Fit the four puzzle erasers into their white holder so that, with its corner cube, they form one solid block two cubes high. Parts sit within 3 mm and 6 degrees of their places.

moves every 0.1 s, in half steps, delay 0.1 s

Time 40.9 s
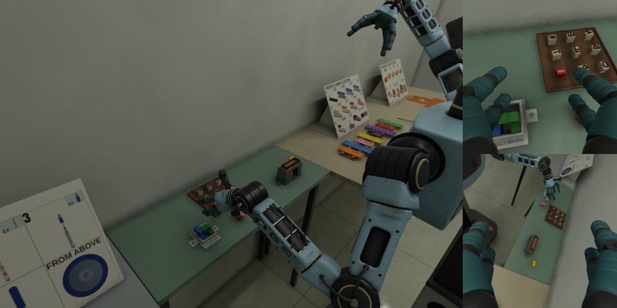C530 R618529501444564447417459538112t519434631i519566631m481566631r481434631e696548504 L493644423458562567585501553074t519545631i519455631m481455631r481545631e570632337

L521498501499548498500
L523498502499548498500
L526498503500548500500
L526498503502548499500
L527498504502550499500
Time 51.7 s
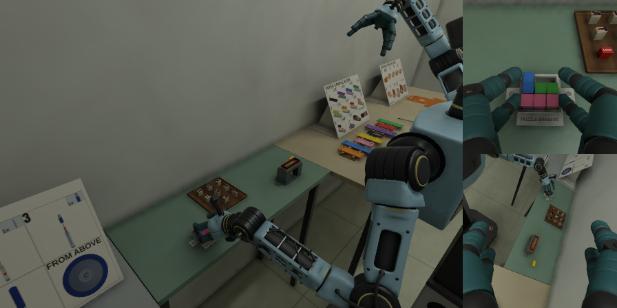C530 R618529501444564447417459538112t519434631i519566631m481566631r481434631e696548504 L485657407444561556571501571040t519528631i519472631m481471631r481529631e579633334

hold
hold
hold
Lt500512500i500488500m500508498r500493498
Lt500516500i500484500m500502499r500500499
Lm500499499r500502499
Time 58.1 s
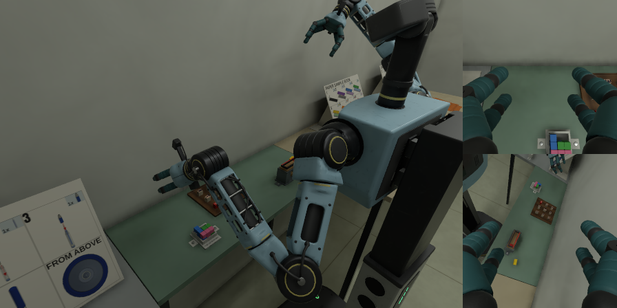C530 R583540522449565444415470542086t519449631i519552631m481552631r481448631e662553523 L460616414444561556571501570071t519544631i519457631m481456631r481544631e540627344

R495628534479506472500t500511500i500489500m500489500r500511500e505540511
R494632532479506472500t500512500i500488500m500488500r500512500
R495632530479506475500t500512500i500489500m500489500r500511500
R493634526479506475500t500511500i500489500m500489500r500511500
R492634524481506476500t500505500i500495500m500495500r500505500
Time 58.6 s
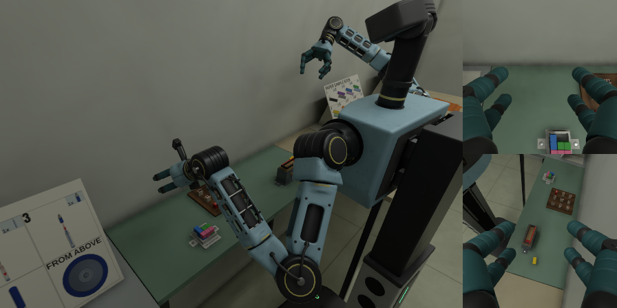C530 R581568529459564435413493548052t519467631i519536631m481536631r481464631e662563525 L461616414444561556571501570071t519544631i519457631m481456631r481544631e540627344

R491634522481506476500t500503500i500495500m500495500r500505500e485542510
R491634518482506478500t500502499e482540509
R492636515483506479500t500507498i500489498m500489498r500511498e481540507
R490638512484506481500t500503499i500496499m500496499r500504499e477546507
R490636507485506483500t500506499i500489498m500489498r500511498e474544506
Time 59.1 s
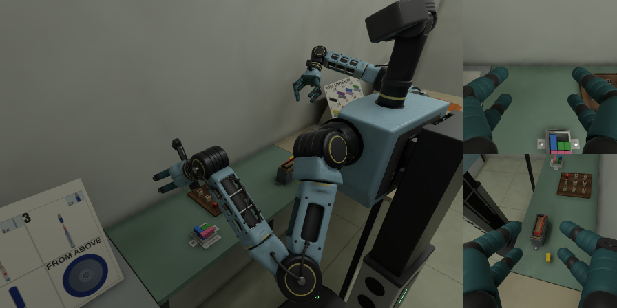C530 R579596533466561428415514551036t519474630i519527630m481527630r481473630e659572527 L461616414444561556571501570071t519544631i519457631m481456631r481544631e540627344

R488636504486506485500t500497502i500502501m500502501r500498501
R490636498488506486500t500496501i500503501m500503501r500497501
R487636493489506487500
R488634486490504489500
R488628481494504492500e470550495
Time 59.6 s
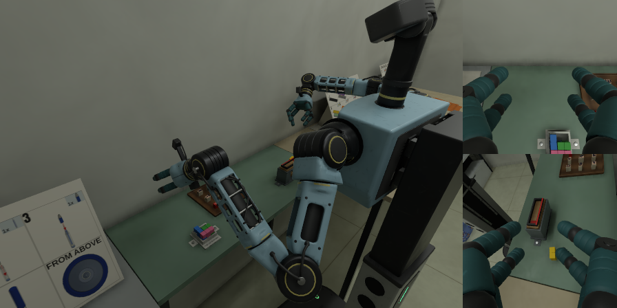C530 R577625532470556423419528552041t519471631i519528631m481528631r481472631e652583527 L460616414444561556571501570071t519544631i519457631m481456631r481544631e540627344

R488618477496502493500e470542495
R489600474498502496500
R492582475
R495556480
R497538486
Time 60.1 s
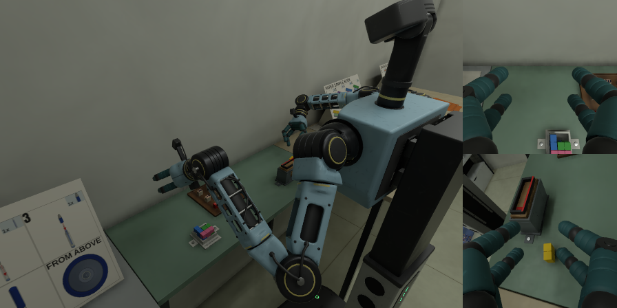C530 R574645528471555422421531552042t519471631i519529631m481529631r481471631e648591526 L460616414444561556571501570071t519544631i519457631m481456631r481544631e540627344

hold
R500508496
hold
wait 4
R504496498
hold
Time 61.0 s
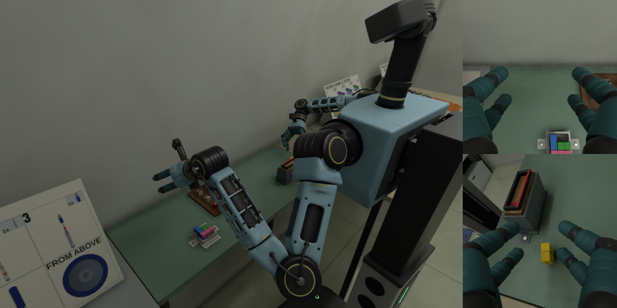C530 R574648527471556422421531552042t519471631i519529631m481529631r481471631e648592526 L460616414444561556571501570071t519544631i519457631m481456631r481544631e540627344

hold
hold
hold
R499510494t500505500i500495500m500495500r500505500
R498522487
R496536484500502500500i500495500m500495500r500505500
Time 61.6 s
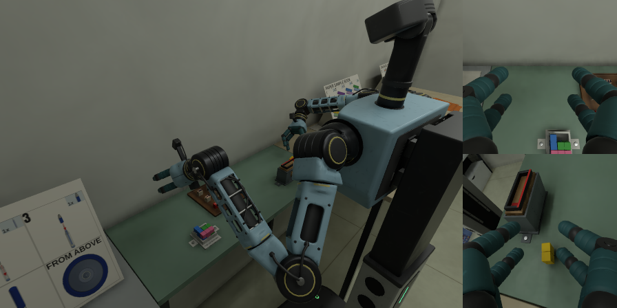C530 R574648527471556422421531552038t519473631i519527631m481527631r481473631e648593525 L460616414444561556571501570071t519544631i519457631m481456631r481544631e540627344

R498542483t500504500i500496500m500496500r500504500
R497542486t500505499i500491498m500491498r500509498
R499536489t500503500i500498500m500498500r500502500
R501528493t500505499i500491498m500491498r500509498
R500518496502500499500t500499501i500502501m500502501r500498501
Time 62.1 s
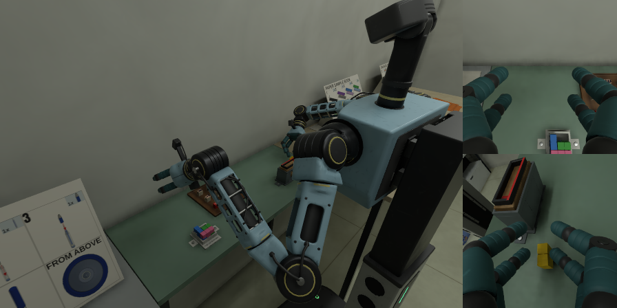C530 R573656524470555422421531553024t519479630i519519631m481519631r481481630e646597524 L460616414444561556571501570071t519544631i519457631m481456631r481544631e540627344

hold
Rt500498501
Ri500503500r500497500
hold
Rm500501500
hold
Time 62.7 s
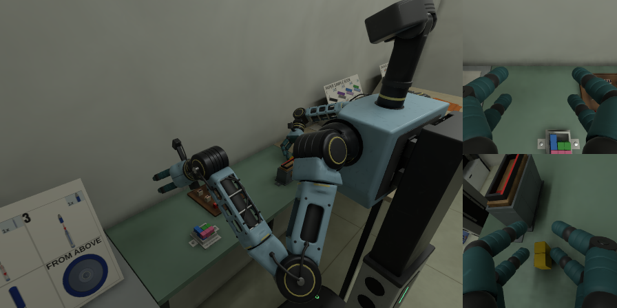C530 R573658524470556423421531553027t519478631i519522631m481521631r481478631e646597524 L460616414444561556571501570071t519544631i519457631m481456631r481544631e540627344

Rt500506500i500495500m500494500r500505500
Rm500494500
Rt500506500
Rt500506500i500495500m500494500r500505500
Rt500506500i500495500m500494500r500504500
Rt500506500m500494500r500505500
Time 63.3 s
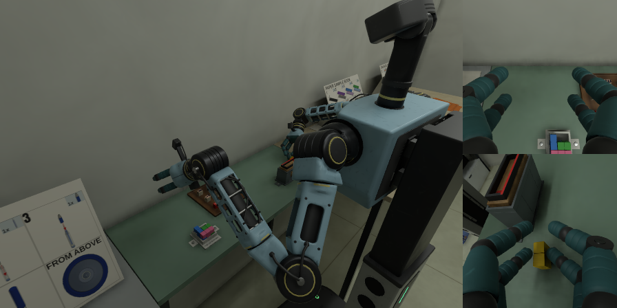C530 R573658524470556423421531553013t519487631i519516631m481515632r481484631e646597524 L460616414444561556571501570071t519544631i519457631m481456631r481544631e540627344

Rt500506500i500495500m500500499r500499500
Rt500506500i500495500
Rt500505500m500500499
Ri500495500
Ri500495500r500501500
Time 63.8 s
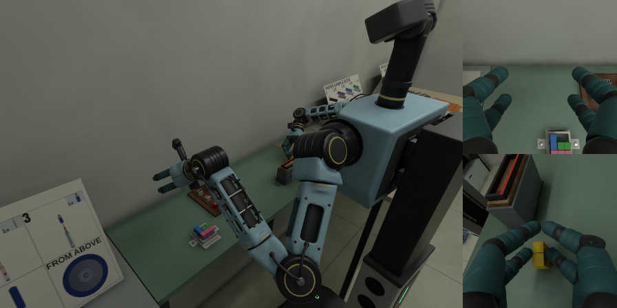C530 R573658524470556423421531553000t519495632i519510631m481514631r481483631e646597524 L460616414444561556571501570071t519544631i519457631m481456631r481544631e540627344

Ri500495500
Rt500504498i500496498m500495498r500505498
Rt500505498i500496497m500494498r500506498
Rt500506498i500495497m500494498r500506498
Rt500505498
R502496499
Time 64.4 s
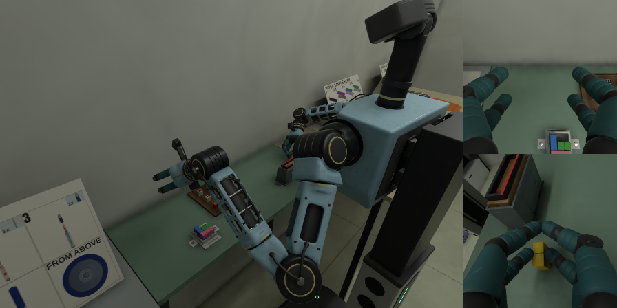C530 R573658524470556423421531553000t519496631i519509631m481513631r481484631e646597524 L460616414444561556571501570071t519544631i519457631m481456631r481544631e540627344

R502490499
R502480499i500495498
R502468499
R502452499t500503499e513474507
R502434499t500503499i500495498e518466509
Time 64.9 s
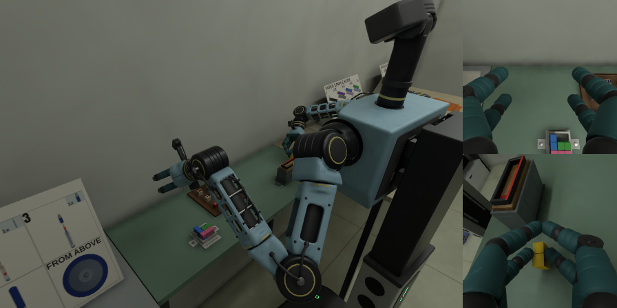C530 R573654524470556423421531553000t519497631i519509631m481513631r481484631e648595525 L460616414444561556571501570071t519544631i519457631m481456631r481544631e540627344

R504422498t500503499e521462510
R504414498t500503498i500496498e522460509
R504416498
R502424499
R502438499
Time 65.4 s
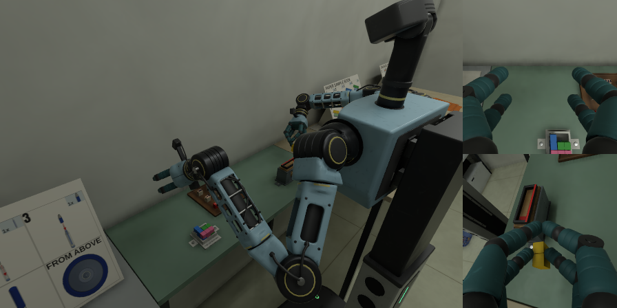C530 R573637524470556423421531554000t519496631i519509631m481513631r481484631e653587527 L460616414444561556571501570071t519544631i519457631m481456631r481544631e540627344

R502452499t500502499
R502466499
hold
hold
hold
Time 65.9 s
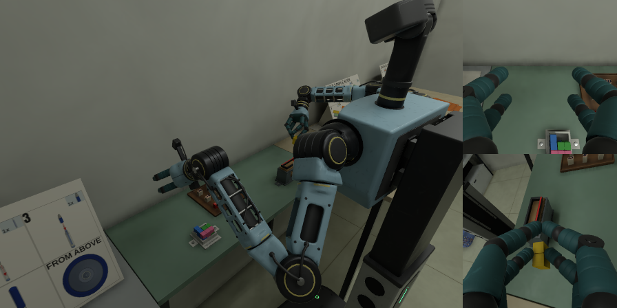C530 R573631524470556423421531553000t519496631i519509631m481513631r481484631e654585527 L460616414444561556571501570071t519544631i519457631m481456631r481544631e540627344

hold
hold
B498506500
B495516500
B492527500
Ri500497498 B488537500
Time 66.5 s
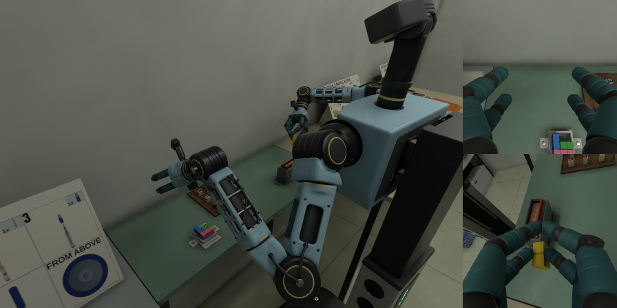C530 R570631520470556423421531553000t519496631i519509631m481513631r481484631e650585522 L458616410444561556571502570071t519544631i519457631m481456631r481544631e536627339

B485546500
B483554500
R500498496 B482559500
B480562500
B480564500
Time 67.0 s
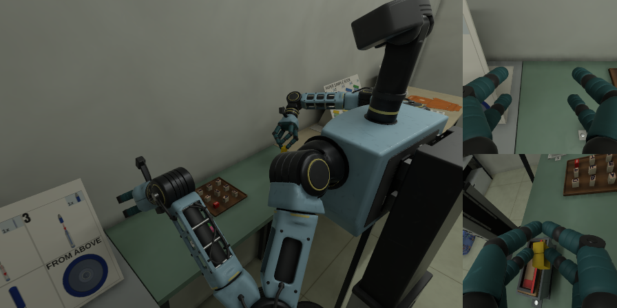C530 R552631494470556423421531553000t519496631i519509630m481513631r481484631e633585497 L440616385444561556571501570071t519544631i519457631m481456631r481544631e519627315

B480563500
B481559501
B483554501
B485547500
B488538500
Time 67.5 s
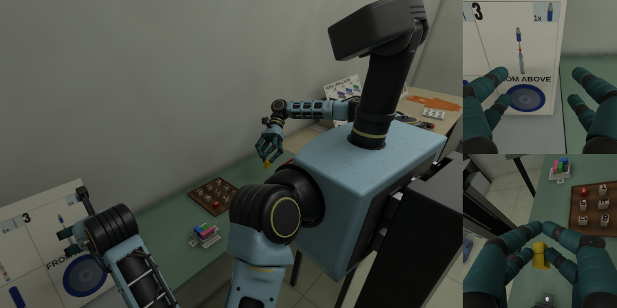C530 R534631468470556423421531553000t519496631i519509630m481513631r481484631e615585472 L421616358444561556571501570071t519544631i519457631m481456631r481544631e501627289

Rt500502499 B491528500
B495517500
hold
hold
hold
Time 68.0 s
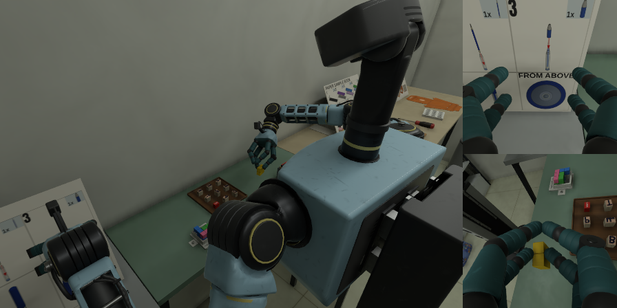C530 R529631461470556423421531553000t519496631i519509630m481513631r481484631e610585465 L417616352444561556571501570071t519544631i519457631m481456631r481544631e496627282

hold
hold
hold
hold
hold
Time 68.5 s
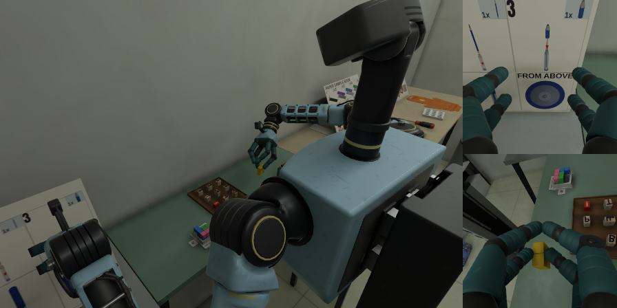C530 R529631461470556423421531553000t519496631i519509630m481513631r481484631e610585465 L417616352444561556571501570071t519544631i519457631m481456631r481544631e496627282

R494500492
R483500479500502500500
R462502459500504500500
R444502441500508500500
R424506424501510502500
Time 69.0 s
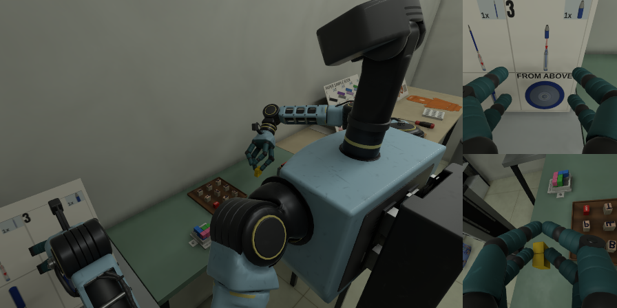C530 R524631456469556423422532554000t519496631i519509630m481513631r481484631e608585465 L417616352444561556571501570071t519544631i519457631m481456631r481544631e496627282

R414508413501512502500e464508500
R406508406501512502500e457504499
R405510404501512502500e447506497
R405512404501514502500e444512495
R405516404499514503500e437514491
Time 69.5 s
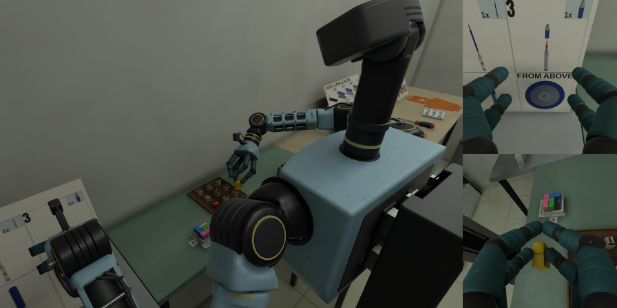C530 R505634438463557426427531560000t519496631i519509630m481513631r481484631e599587464 L417616352444561556571501570071t519544631i519457631m481456631r481544631e496627282

R405520404499514503500t500501499e431514488
R406524406499512503500e424514482
R411530412501512502500
R419536420501512502500t500502499
R439544437501510502500
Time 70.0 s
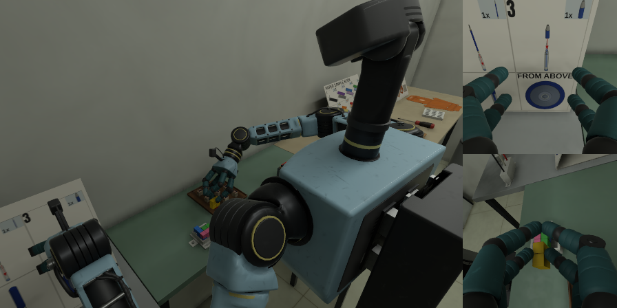C530 R485639419457556429432531566000t519496630i519509630m481513631r481484631e583590460 L417616352444561556571501570071t519544631i519457631m481456631r481544631e496627282

R457548454501508502500
R479540475
R492532488
R498518496
hold
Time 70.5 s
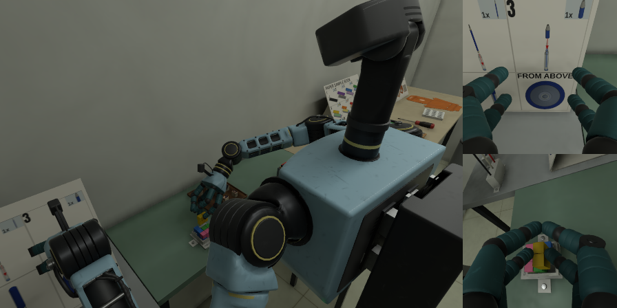C530 R479647413455556431434531568000t519496630i519509630m481513631r481484631e578595457 L417616352444561556571501570071t519544631i519457631m481456631r481544631e496627282

R503502501
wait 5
R503498501
hold
Ri500496499
hold
hold
R504500500
R504504500
R504508500
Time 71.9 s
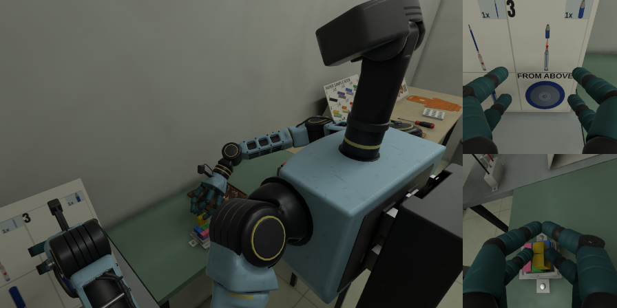C530 R479648413454556431434531568000t519496630i519509630m481513631r481484631e578596457 L417616352444561556571501570071t519544631i519457631m481456631r481544631e496627282

R504510498
R504512498
R504512498
R502514499
R502514499
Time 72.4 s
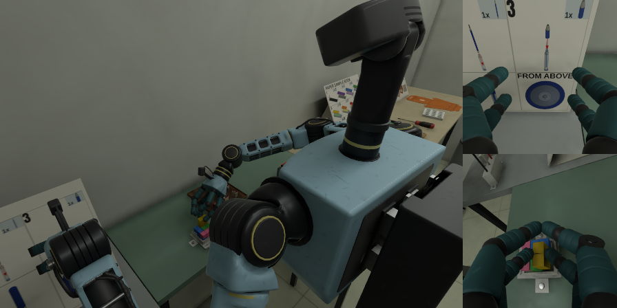C530 R480650413454556431434531568000t519496630i519509630m481513631r481484631e578597456 L417616352444561556571501570071t519544631i519457631m481456631r481544631e496627282

R503514501
R504512500
R504512500
R504514498
R502514499
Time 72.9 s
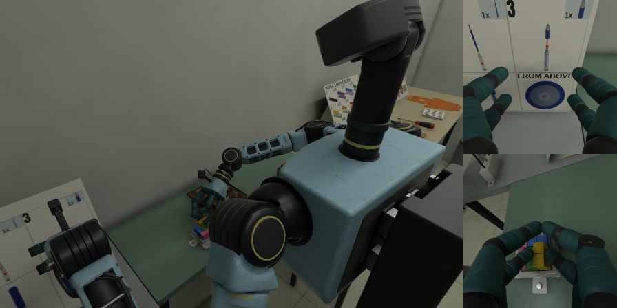C530 R480653413454556431434531568000t519496630i519509630m481513631r481484631e578599455 L417616352444561556571501570071t519544631i519457631m481456631r481544631e496627282

R502510499
hold
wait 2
Rt500501500i500498499m500496499r500504499
Rt500490502i500508501m500505500r500496500
Rt500475502i500525502m500520501r500482501
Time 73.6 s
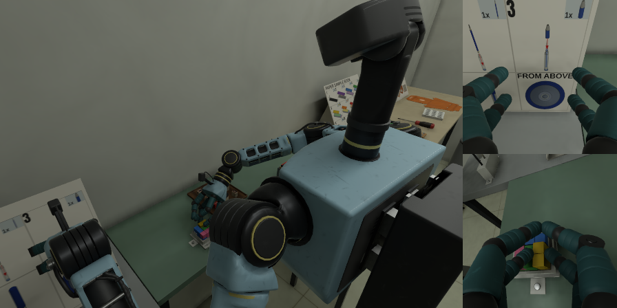C530 R480655413455556431434531568000t519495631i519509630m481513631r481484631e577600455 L417616352444561556571501570071t519544631i519457631m481456631r481544631e496627282

Rt500466501i500534501m500528500r500474500
Ri500529500m500525500r500477500
Rt500482498
Ri500507499
hold
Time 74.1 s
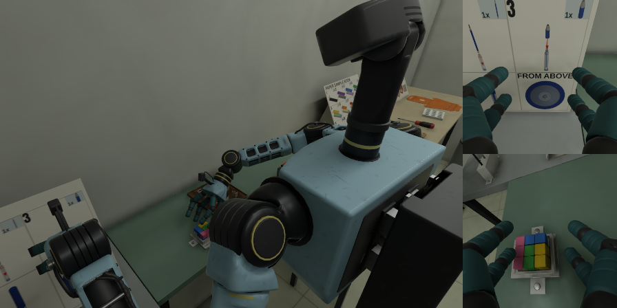C530 R480655413455556431434531568068t519459632i519543632m481541631r481459631e577600455 L417616352444561556571501570071t519544631i519457631m481456631r481544631e496627282

hold
Rr500499500
R504496498t500501500i500499500
R504486500e498486505
R506468504
R511440513
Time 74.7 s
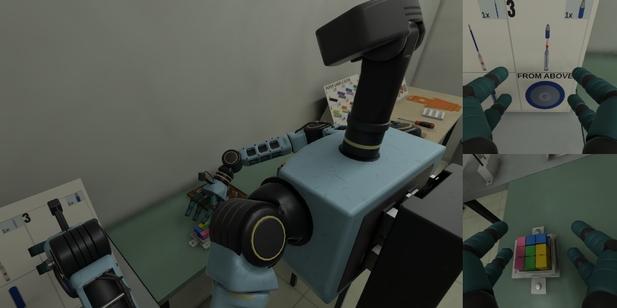C530 R480653413454556431434530568070t519457631i519543631m481543631r481457631e578598456 L417616352444561556571501570071t519544631i519457631m481456631r481544631e496627282

R517416521
R528402538
R539402550
R541416555e546456524
R539436550e540466518
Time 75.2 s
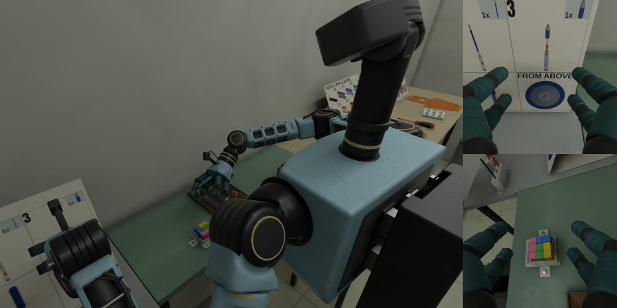C530 R485635421454556431434530569070t519457631i519543631m481543631r481457631e586589461 L417616352444561556571501570071t519544631i519457631m481456631r481544631e496627282

R529458539e528478511
R520474526e519486506
R512486514
hold
hold
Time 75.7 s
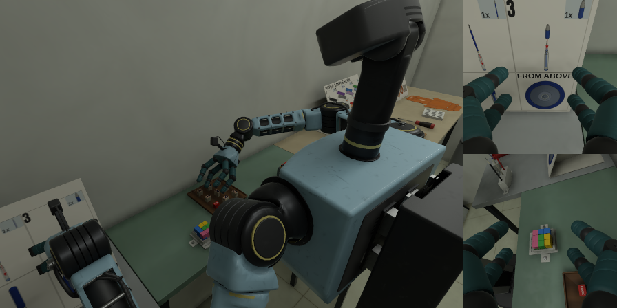C530 R489629427454556431434530568070t519457631i519543631m481543631r481457631e589585463 L417616352444561556571501570071t519544631i519457631m481456631r481544631e496627282

hold
hold
hold
hold
hold
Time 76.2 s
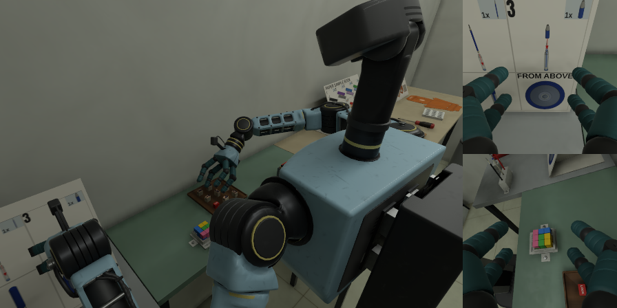C530 R489629427455556431434531568070t519457631i519543631m481543631r481457631e589585463 L417616352444561556571501570071t519544631i519457631m481456631r481544631e496627282

hold
hold
hold
hold
hold
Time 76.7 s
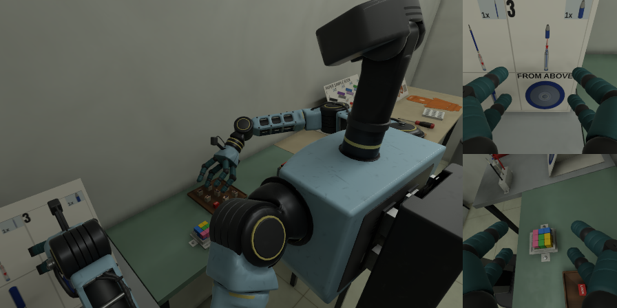C530 R489629427455556431434531568070t519457631i519543631m481543631r481457631e589585463 L417616352444561556571501570071t519544631i519457631m481456631r481544631e496627282

done
